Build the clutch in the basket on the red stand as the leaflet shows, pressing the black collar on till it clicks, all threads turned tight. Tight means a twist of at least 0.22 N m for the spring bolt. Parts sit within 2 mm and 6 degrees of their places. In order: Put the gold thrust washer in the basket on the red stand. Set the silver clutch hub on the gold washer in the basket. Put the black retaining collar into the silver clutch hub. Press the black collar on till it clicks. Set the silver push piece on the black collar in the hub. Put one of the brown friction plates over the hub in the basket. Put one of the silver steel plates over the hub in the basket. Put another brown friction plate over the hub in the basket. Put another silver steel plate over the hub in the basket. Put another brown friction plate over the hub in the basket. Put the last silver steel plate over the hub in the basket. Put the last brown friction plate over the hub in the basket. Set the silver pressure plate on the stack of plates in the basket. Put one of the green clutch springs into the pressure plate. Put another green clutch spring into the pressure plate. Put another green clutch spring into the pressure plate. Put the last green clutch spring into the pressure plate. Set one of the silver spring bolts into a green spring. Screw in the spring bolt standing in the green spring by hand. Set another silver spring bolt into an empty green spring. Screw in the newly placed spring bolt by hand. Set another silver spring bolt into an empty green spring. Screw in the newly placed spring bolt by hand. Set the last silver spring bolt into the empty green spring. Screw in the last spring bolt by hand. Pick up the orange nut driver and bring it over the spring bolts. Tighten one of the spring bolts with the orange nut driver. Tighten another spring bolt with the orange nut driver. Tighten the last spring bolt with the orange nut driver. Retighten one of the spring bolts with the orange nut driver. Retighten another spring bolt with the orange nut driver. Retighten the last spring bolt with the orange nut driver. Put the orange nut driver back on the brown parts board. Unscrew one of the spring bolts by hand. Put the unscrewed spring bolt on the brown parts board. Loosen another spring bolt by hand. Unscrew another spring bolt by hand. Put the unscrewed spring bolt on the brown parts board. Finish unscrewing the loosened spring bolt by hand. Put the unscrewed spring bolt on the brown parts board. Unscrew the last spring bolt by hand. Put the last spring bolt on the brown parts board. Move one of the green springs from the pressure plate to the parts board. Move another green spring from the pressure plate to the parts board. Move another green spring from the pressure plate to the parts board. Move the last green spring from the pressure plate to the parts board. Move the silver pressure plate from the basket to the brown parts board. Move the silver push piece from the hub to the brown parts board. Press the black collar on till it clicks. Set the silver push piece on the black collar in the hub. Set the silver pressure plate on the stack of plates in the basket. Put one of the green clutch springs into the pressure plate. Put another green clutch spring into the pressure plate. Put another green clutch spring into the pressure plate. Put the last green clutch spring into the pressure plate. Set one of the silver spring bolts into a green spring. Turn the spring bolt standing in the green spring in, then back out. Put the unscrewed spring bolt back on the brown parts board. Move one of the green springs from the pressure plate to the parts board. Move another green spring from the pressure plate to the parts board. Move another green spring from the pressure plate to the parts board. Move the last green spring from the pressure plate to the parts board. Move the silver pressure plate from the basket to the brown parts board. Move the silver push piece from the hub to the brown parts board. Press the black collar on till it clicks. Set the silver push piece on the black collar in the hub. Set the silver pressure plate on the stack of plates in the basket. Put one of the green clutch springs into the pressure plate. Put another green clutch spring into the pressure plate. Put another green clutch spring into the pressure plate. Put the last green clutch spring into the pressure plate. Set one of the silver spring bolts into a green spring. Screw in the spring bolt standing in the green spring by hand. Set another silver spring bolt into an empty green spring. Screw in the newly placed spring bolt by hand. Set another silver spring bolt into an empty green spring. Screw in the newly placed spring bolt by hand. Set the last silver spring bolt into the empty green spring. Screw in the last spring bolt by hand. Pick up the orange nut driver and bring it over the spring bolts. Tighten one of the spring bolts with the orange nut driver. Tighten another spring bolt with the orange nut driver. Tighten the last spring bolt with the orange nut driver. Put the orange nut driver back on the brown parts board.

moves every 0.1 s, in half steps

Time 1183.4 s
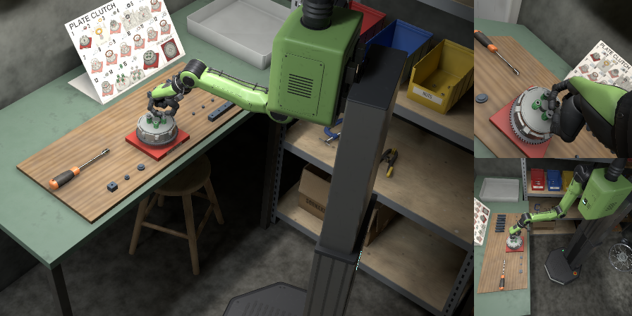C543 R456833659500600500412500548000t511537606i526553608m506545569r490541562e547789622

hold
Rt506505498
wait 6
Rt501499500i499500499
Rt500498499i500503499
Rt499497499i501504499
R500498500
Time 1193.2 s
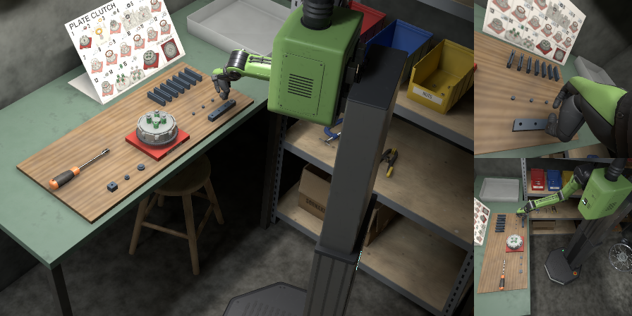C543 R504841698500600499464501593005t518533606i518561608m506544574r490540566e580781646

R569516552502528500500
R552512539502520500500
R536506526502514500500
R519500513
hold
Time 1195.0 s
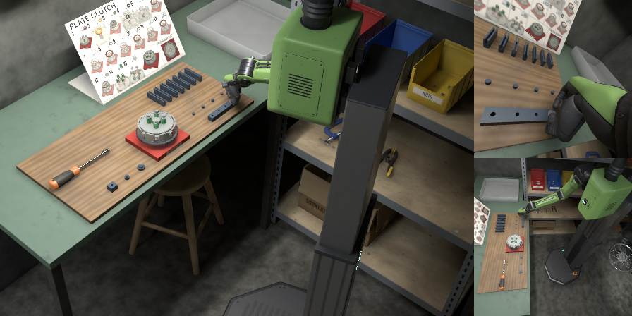C543 R511853705501600500465500594005t518533606i518561608m506544574r490540566e581779648

hold
hold
Rt500503500i501496500
Rt500504500i501495500
Ri501495500
Rt500498500i500495500
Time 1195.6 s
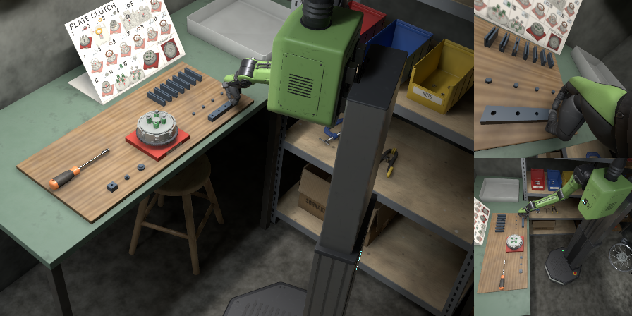C543 R511853705500600500465500594000t518535607i519557608m506544574r490540566e581779648

Ri500499500
Rt500501498i500498498r500500499
Rt500505498i500496497m500500497r500500497
Rt501506498i501495497
Rm500500497r500500497
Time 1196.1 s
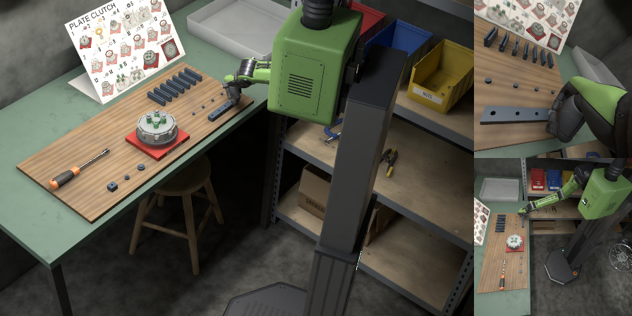C543 R511853705500600500465500594000t518535606i519556608m506544572r490540564e581779648

Rt500506497i501494497m500500497r500500497
Rm500500497
R500492500500504500500m500500497r500500497
R500480500500506500500m500500497
R498472500500506500500t501506497m500500497r500501497
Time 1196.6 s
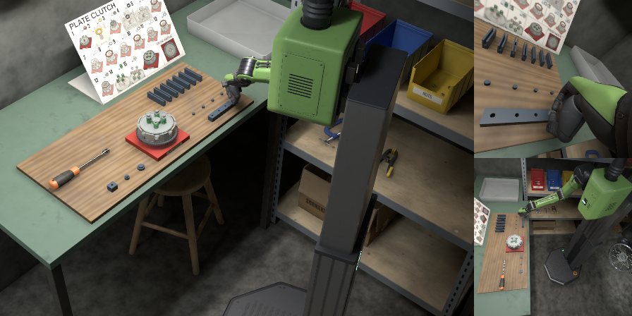C543 R511851705500600500467500594000t517535606i519556608m507544567r490540560e582779648

R494470496500506500500
R483470487500502500500m500500497r500501498
R469470476498496500500
R448470461498486500500m500501498r500501499
R431470448498478498500
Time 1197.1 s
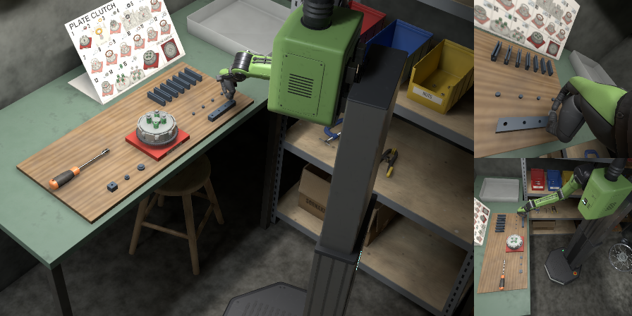C543 R505844700500600499465501594000t518535606i519556608m507544563r490542557e581780648

R420472438498472498500
R418470434498470498500r500501499
R418470432498470500500
R420468432496470500500
R420468430496470500500
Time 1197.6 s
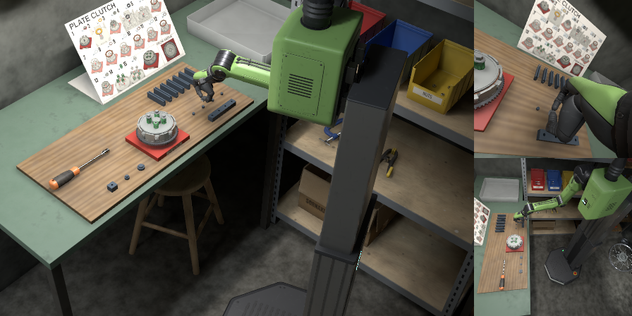C543 R485836684502600498443503582000t518535606i519556608m507545563r490543556e568785639

R420468430496470500500
R420466430496470500500
R422468430498470500500
R424470426496468500500
R426476426496468500500
